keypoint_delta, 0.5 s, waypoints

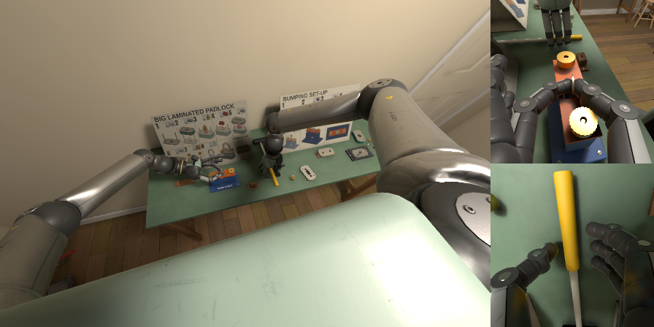R 134 725 395, 10 99 -2, -97 9 -24, 37, tips 0 -26 145, 23 24 146, 0 28 147, -23 30 147. L -114 648 345, 94 34 2, 1 4 -100, 0, tips 0 8 144, 23 -77 146, 0 -5 145, -23 -78 145. Base. Head -16 58. Camera 1600, 0 85 52, 100 0 0

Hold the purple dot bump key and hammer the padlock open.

R500495500496501498505500500t500501500i500500501m500495500r500495500 L501500500499499499499499499t500478488i500500500m500527484r500500500 B500501500 E501500
